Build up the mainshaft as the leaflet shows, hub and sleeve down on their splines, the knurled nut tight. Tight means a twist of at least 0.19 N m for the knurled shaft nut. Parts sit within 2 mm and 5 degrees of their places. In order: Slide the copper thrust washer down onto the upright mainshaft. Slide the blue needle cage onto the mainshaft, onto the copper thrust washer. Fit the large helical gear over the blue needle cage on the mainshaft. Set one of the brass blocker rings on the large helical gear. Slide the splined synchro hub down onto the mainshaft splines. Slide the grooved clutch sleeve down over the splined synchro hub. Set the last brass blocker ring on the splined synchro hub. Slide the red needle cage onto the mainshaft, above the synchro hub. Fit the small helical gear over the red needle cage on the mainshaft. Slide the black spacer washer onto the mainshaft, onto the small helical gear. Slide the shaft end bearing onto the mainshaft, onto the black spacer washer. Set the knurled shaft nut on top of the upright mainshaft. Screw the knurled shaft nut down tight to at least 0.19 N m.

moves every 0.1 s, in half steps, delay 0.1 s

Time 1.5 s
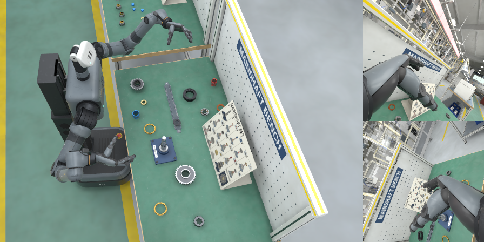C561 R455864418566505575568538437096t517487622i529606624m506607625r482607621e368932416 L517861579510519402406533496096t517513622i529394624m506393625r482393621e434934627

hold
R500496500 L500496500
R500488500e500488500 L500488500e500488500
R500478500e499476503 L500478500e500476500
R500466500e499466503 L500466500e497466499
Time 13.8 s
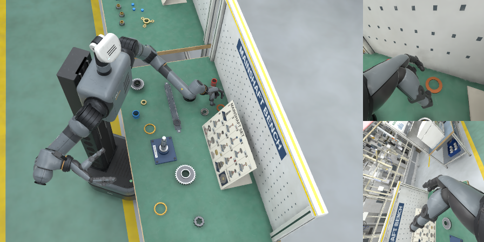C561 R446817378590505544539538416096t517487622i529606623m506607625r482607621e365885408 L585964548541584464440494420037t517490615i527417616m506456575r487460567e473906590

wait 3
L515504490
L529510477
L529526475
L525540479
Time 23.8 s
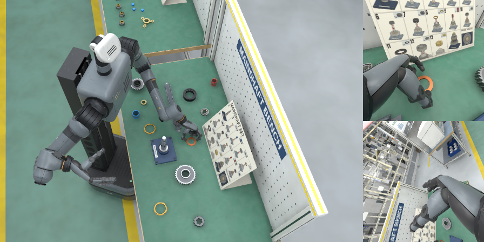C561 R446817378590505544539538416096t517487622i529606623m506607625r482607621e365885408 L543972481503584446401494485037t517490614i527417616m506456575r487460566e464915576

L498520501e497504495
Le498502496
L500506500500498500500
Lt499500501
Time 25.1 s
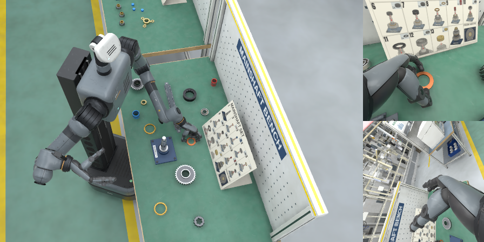C561 R446817378590505544539538416096t517487622i529606623m506607625r482607621e365885408 L542977482504584446401495484031t517486609i527421610m506456575r487460566e463916574

L500486500t500493499m500500497r500500497
L500480500m500500497r500500497
L500478500m500500497r500500497
L500470500
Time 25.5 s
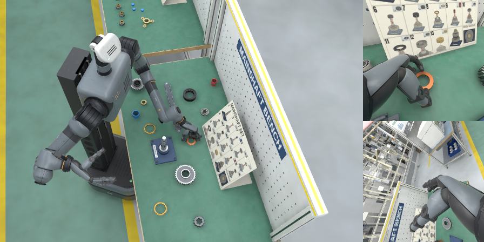C561 R446817378590505544539538416096t517487622i529606623m506607625r482607621e365885408 L542974482504584446401494484031t516486609i527421610m506456571r487460562e463916575

L500466500t502493499m500500497r500500497e510492515
L501468502
L502472499
L500484500m500500497r500499498
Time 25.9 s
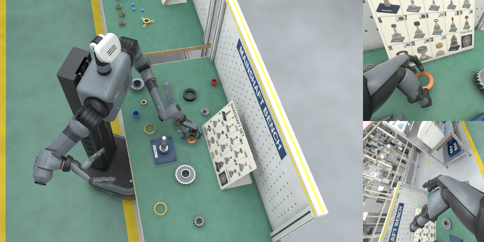C561 R446817378590505544539538416096t517487622i529606623m506607625r482607621e365885408 L542967482504584446401494484031t517486609i527421610m506456567r487460559e465914578

hold
hold
Lm500499499r500498499
L499496498500502500500
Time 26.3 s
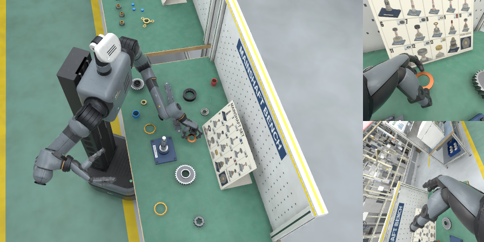C561 R446817378590505544539538416096t517487622i529606623m506607625r482607621e365885408 L542966482504584446401494484031t517486609i527421610m506456564r487458557e465914578

L488484495500508500500
L477470492500514500500
L467460490501524502500
L463452486501532502500
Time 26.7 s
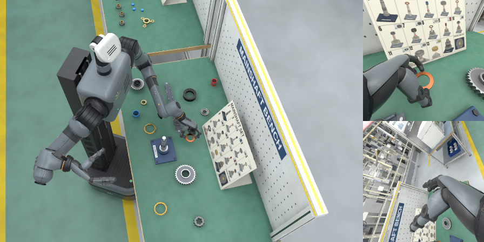C561 R446817378590505544539538416096t517487622i529606623m506607625r482607621e365885408 L539961480500584446401494492031t517486609i527421610m506455564r486457556e466913580

L464450488501534502500
L465454487501536502500e545462537
L468458488501538502500e551458534
L468458488499538503500e552456528
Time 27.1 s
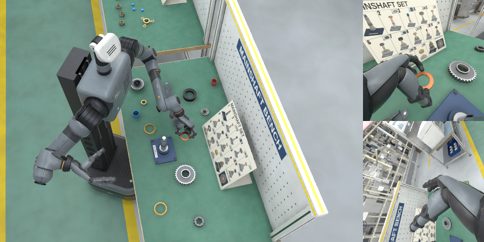C561 R446817378590505544539538416096t517487622i529606623m506607625r482607621e365885408 L530951478485584449402494518031t517486609i527421610m506455564r486457556e473907588

L471458489499536503500e552456524
L469458490501536502500e552454520
L468456488501536502500e552452515
L465454487499536503500
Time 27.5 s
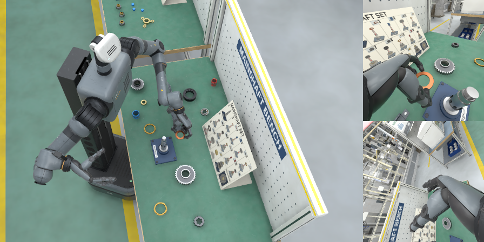C561 R446817378590505544539538416096t517487622i529606623m506607625r482607621e365885408 L523942475471584455410493544031t517486609i527421610m506455564r486457556e484897593

L465450485499536503500
L462450484501534502500
L468456488501526502500
L477468492500516500500
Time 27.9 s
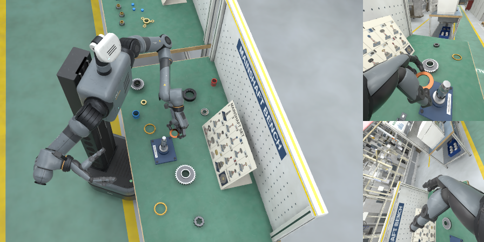C561 R446817378590505544539538416096t517487622i529606623m506607625r482607621e365885408 L514931472460584464424492565031t517486609i527421610m506455564r486457556e494888595

L486482496500508500500
hold
L500498500
hold
hold
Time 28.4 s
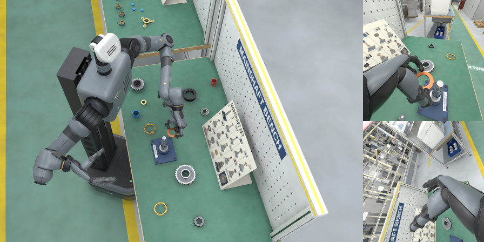C561 R446817378590505544539538416096t517487622i529606623m506607625r482607621e365885408 L512928472458584466428491569031t517486609i527421610m506455564r486457556e496885594

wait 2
L484500491
L466500484
L460500481499500498500
L460500481
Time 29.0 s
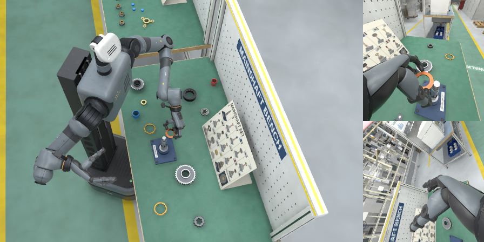C561 R446817378590505544539538416096t517487622i529606623m506607625r482607621e365885408 L508928470458584466428491569031t517486609i527421610m506455564r486457556e496887593

L465508483
L474518487
L487532493
L496542497
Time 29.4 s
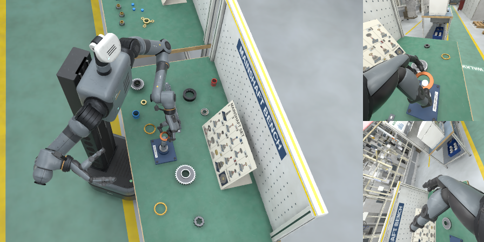C561 R446817378590505544539538416096t517487622i529606623m506607625r482607621e365885408 L501930466459584466428492569031t517486609i527421610m506455564r486457556e493893590

L500550500498500501500
L498556501
L498552501
L501544502
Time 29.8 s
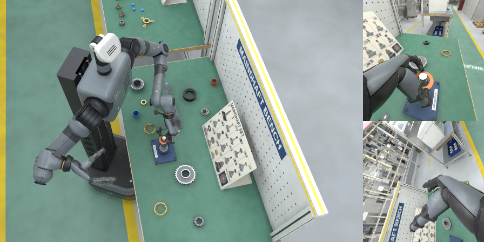C561 R446817378590505544539538416096t517487622i529606623m506607625r482607621e365885408 L501941465458584466428492569031t517486609i527421610m506455564r486457556e489897589

L501532502e496504497
L500520500
L500510500
L500502500
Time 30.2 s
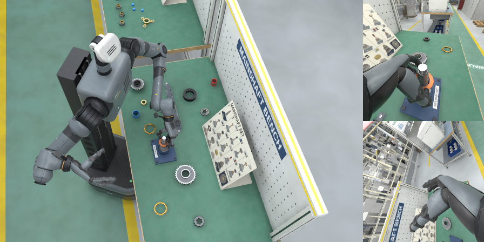C561 R446817378590505544539538416096t517487622i529606623m506607625r482607621e365885408 L501948466458584466428492569031t517486609i527421610m506455564r486457556e488898588

hold
hold
hold
L501504502501500497500
L501510502
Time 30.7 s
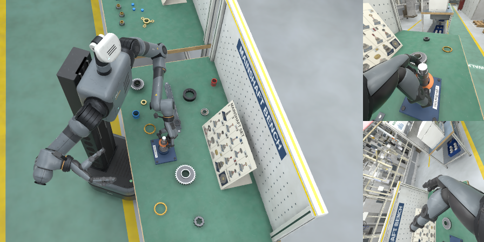C561 R446817378590505544539538416096t517487622i529606623m506607625r482607621e365885408 L501949466458584466428492569031t517486609i527421610m506455564r486457556e488898588

L498512501
L498514501
L500516500
L500518500
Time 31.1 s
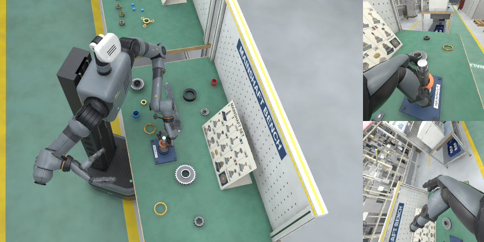C561 R446817378590505544539538416096t517487622i529606623m506607625r482607621e365885408 L501952466459585466428493569031t517486609i527421610m506455564r486457556e487899588

L500520500
L499520503
L499524503
L501530502
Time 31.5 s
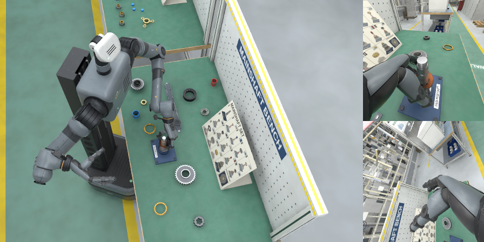C561 R446817378590505544539538416096t517487622i529606623m506607625r482607621e365885408 L501954466459584465428494569031t518486608i527421609m506455564r486457556e486900588

L499540503t499495500i500505500r500500501
L499550503t499496500i500504500m500501502r500501502
L499562503
L497558499t498495500m500501502r500501502
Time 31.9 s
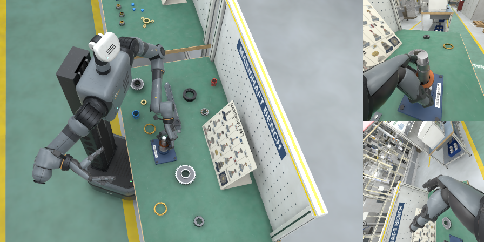C561 R445817379590505544539538416096t517487622i529606623m506607625r482607621e365885409 L502958467460585465428494569031t519486609i527422609m506455564r486457557e486901587

L485544494t500494499i500504499
L490520494t500495499i500505499m500500501
L496508500t500495499i500505499m500499499r500500499
Lt499501500i500501501m500500509r500502508
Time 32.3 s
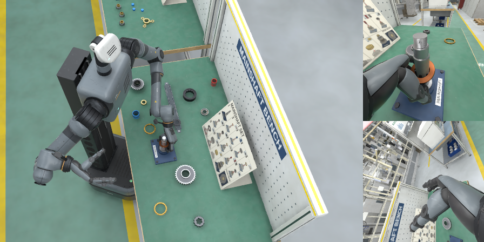C561 R446817378590505544539538416096t517487622i529606623m506607625r482607621e365885408 L501965466459585466428493569020t518479608i526428608m506456566r487458559e483904585

Lt499499500i500499501
Lt499498500
Lt500496500
Lt500496500
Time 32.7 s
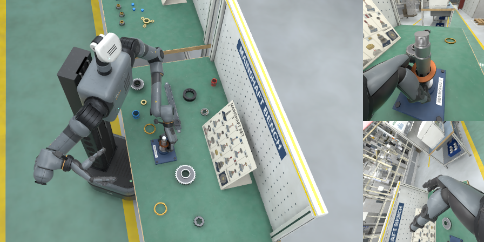C561 R447817378590505544539538416096t517487622i529606623m506607625r482607621e365885408 L501966466459585466428493569018t517477608i526428609m506456574r487460567e483904585

Lt500501500i500501500
L499500498t501499499i500503499m500500499r500500499
Lt501497498i500506498m500500497r500500497
Lt501495498
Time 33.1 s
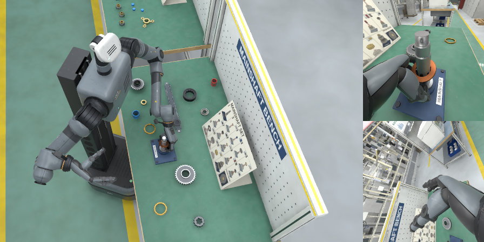C561 R446817378590505544539538416096t517487622i529606623m506607625r482607621e365885408 L501966466459585466428493569017t517476607i526429609m506456574r487460566e483904585

Lt500495499i499505499m500500497r500500497
Lt501496499i500504499
Lt500499500i500501500m500500501r500500501
Lt500501500i500499500
Lt500502500i500499500
Lt500503501i500498500
Lt500503501i500497500
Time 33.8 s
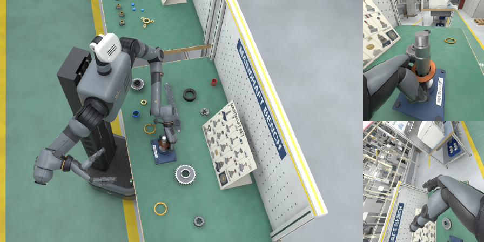C561 R446817378590505544539538416096t517487622i529606623m506607625r482607621e365885408 L501966466459585466428493569018t517477607i526428609m506456572r487460564e483904585

Lt501506500i501494500m500500501
Lt501511507i501490508m500500502r500500501
Lt500514513i501486516m500500503r500500502
Lt500512514i501491514m500500503
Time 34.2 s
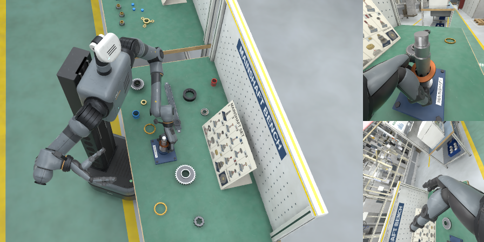C561 R446817378590505544539538416096t517487622i529606623m506607625r482607621e365885408 L501966466459585466428493569032t517486612i527419615m506456573r487460565e483904585

Li500497506m500500503
Li500499501m500500503
L499498498
L500488500t499502500
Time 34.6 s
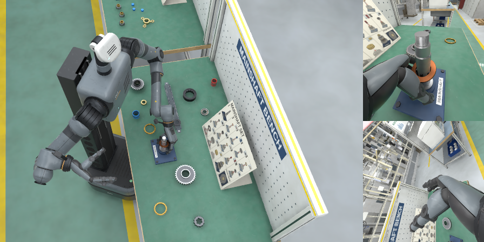C561 R446817378590505544539538416096t517487622i529606623m506607625r482607621e365885408 L501966466459585466428493569045t517496624i527411625m506457575r487460566e483904585

L503476501m500499502
L507468505t500501500
L512464509
L525468521m500500499
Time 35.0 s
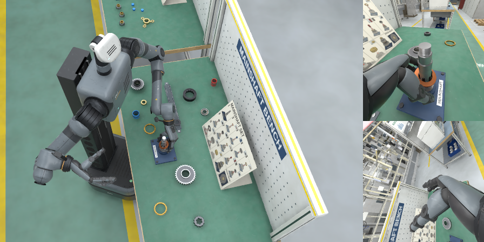C561 R446817378590505544539538416096t517487622i529606623m506607625r482607621e365885408 L502960467459585466428493569048t517497624i527411625m506456577r487460566e484902587

L534476529
L533486527m500500498
L524494519
L513498511
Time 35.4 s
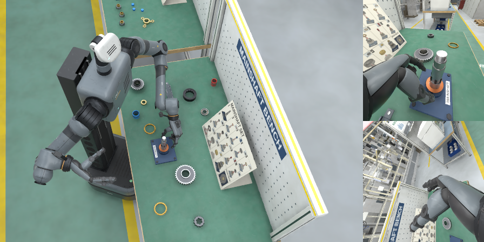C561 R446817378590505544539538416096t517487622i529606623m506607625r482607621e365885408 L509955472459585466428493569047t517497624i527411625m506456576r487460566e488896591

hold
L500500500
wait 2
Lt500502500i500497501
Lt500507500i501492501
Lt500512500i501488500
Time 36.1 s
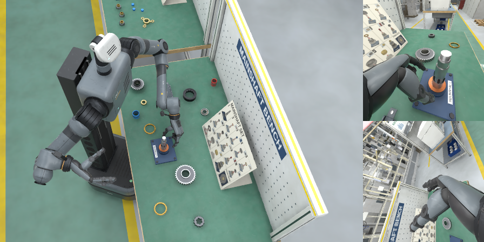C561 R446817378590505544539538416096t517487622i529606623m506607625r482607621e365885408 L510955473459585466428493569050t517498624i528408625m506456575r487460566e489894592

Lt500512498i501489498
Lt500509498i501493498
Lt500505499
hold
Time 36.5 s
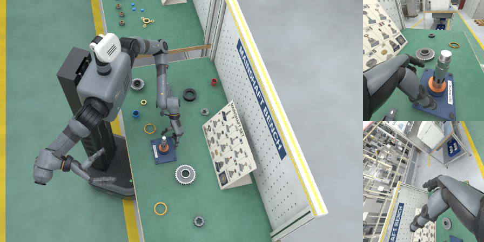C561 R446817378590505544539538416096t517487622i529606623m506607625r482607621e365885408 L510955473459585466428493569070t517512622i529395624m506456575r487460566e489894592

hold
hold
L511490512500504500500t500497501i499508502
L522480527501510502500t500492502i499513502
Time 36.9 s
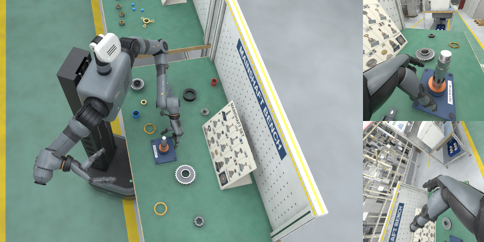C561 R446817378590505544539538416096t517487622i529606623m506607625r482607621e365885408 L510955473459585466428493569071t517513622i529395624m506456575r487460566e489894592

L524468548499518503500t500489502i499515501
L519462565499528503500t500490501i499511500
L508464573500532504500t500488500i500503500
L496470573500534504500t500490500i500504500
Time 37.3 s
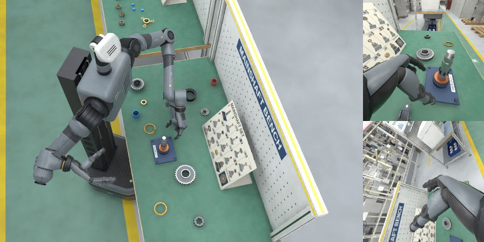C561 R446817378590505544539538416096t517487622i529606623m506607625r482607621e365885408 L514948485453584473440492580050t517501624i527412625m506456575r487460566e498878598

L484476570500536504500t500498500i500505500
L472482566499536507500t500488500i498518498m500501497r500499498
L463486561499536507500t500500499i500500499m500501500r500500501
L459490559498536505500t500486499i499509499m500500499r500500499
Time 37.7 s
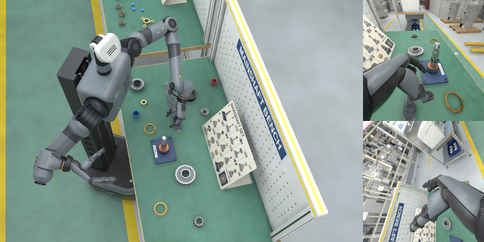C561 R446817378590505544539538416096t517487622i529606623m506607625r482607621e365885408 L509944500445582486462491592033t517490624i526424625m506456574r487459565e501860603

L453496555498538505500t500503500i501492501m500500501r500500501
L448500551500538504500t500504500
L444504547501536506500
L441508542501536506500e498500501
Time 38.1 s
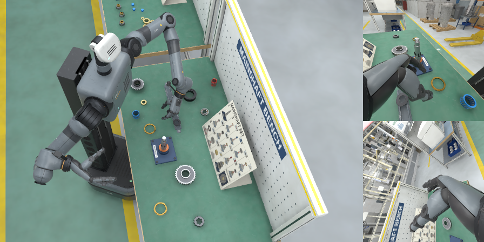C561 R446817378590505544539538416096t517487622i529606623m506607625r482607621e365885408 L499943513441581501488491599038t517491624i527417625m506456574r487460566e498857606

L436514537500536504500e501506497
L432518530498536505500e502516495
L428524519498536505500e506526490
L428530510500534504500e511534483
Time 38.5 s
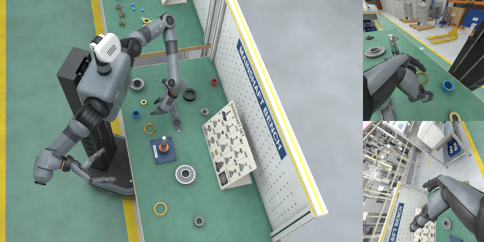C561 R446817378590505544539538416096t517487622i529606623m506607625r482607621e365885408 L484946520440578516516491598040t517492624i527415625m506456575r487460566e497858607

L426536495500532504500
L431540483499528503500
L449534478501520502500
L469522481500510500500
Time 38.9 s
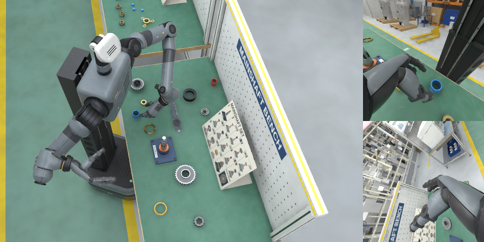C561 R446817378590505544539538416096t517487622i529606623m506607625r482607621e365885408 L469954519443577530538492592040t517492624i527415625m506456575r487460567e500868601

L485510490500504500500
L496504497
hold
hold
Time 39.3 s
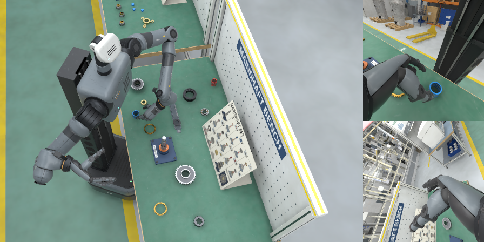C561 R446817378590505544539538416096t517487622i529606623m506607625r482607621e365885408 L466957517444576532541492591040t517492624i527415625m506456575r487460567e501873598

hold
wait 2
L484508513
L470518524
L464532529
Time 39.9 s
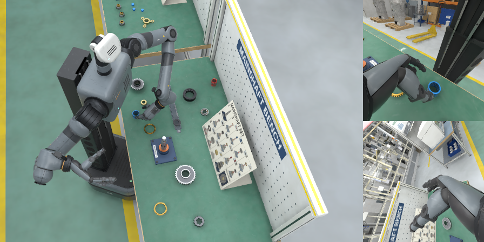C561 R446817378590505544539538416096t517487622i529606623m506607625r482607621e365885408 L464958519444576532541492591040t517492624i527415625m506456575r487460567e501873599

L464544526
L477546517
L494542506
L500532500
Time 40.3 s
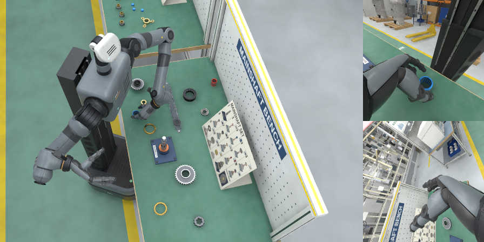C561 R446817378590505544539538416096t517487622i529606623m506607625r482607621e365885408 L458967523444576532541492591040t517492624i527415625m506456575r487460567e497876600

L500520500
L500510500
hold
hold
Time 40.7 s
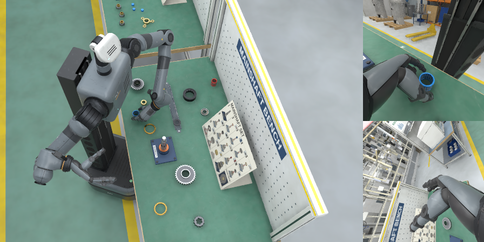C561 R446817378590505544539538416096t517487622i529606623m506607625r482607621e365885408 L458971523444576532541492591040t517492624i527415625m506456575r487460567e496879599

hold
Lt500496500i500502500
Lt500494500i500504500
hold
Lt500497500i500504500
Lt500498500i500505500
